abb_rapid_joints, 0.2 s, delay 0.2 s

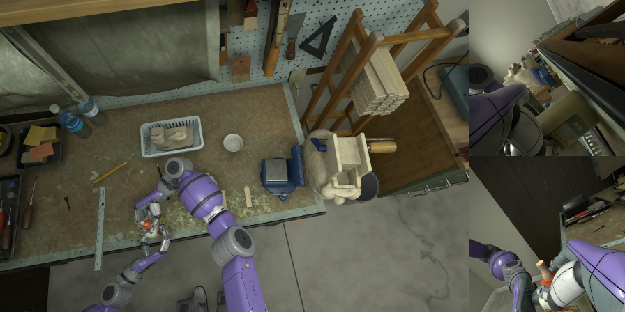R joints 65 2 -45 46 103 -101 -19, 381 74 146, -88 14 -45, 18 98 -5, 0, tips 19 39 122, 18 55 122, 7 46 61, -10 44 56. L joints -3 37 -31 117 -42 6 -23, 387 67 80, 99 -14 -4, 14 99 0, 29, tips 15 -22 124, 20 -66 126, 4 -65 125, -13 -65 121. Torso joints 532. Camera 273 -194 983, 34 -5 -94, -17 -98 -1
T_ROB_R: MoveAbsJ [64.5,1.9,-45.1,46.0,103.3,-100.8,-18.6], vmax, fine, tool0;
T_ROB_R: g_MoveTo 0.0;
T_ROB_R: Set_thumb [19.5,39.3,121.8];
T_ROB_R: Set_index [17.8,55.2,122.5];
T_ROB_R: Set_middle [6.6,46.3,60.8];
T_ROB_R: Set_ring [-10.0,43.6,55.8];
T_ROB_L: MoveAbsJ [-2.9,37.5,-30.6,117.4,-41.7,5.6,-23.3], vmax, fine, tool0;
T_ROB_L: g_MoveTo 28.9;
T_ROB_L: Set_thumb [15.4,-21.7,124.3];
T_ROB_L: Set_index [20.4,-65.9,125.8];
T_ROB_L: Set_middle [3.7,-65.3,125.4];
T_ROB_L: Set_ring [-12.9,-64.6,121.2];
Set_torso [532.4];

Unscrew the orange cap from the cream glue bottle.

T_ROB_R: MoveAbsJ [66.4,0.1,-46.0,41.8,102.9,-103.3,-21.7], vmax, fine, tool0;
T_ROB_R: Set_thumb [18.6,78.9,95.8];
T_ROB_R: Set_index [25.7,13.2,92.5];
T_ROB_R: Set_middle [6.5,45.3,63.0];
T_ROB_R: Set_ring [-10.0,43.6,55.9];
T_ROB_L: MoveAbsJ [-2.9,37.5,-30.6,117.3,-41.6,6.0,-23.2], vmax, fine, tool0;
T_ROB_L: g_MoveTo 14.0;
T_ROB_L: Set_thumb [21.9,-74.8,97.2];
T_ROB_L: Set_index [19.8,-34.8,111.8];
T_ROB_L: Set_middle [5.0,-46.9,116.9];
T_ROB_L: Set_ring [-12.0,-54.3,117.8];
